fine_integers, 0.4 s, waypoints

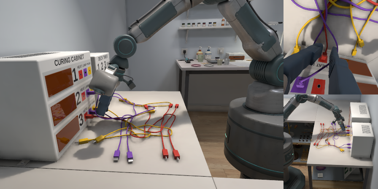R 583 441 65, 31 24 -92, -43 90 9, 21. Base. Camera 164 904 314, 45 -84 -30, -88 -47 -3
58267,44133,6504,-5938,27015,2394,2129,0,0,0

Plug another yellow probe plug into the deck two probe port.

55194,41384,9504,-5950,27004,2344,2129,-6,-2,-1
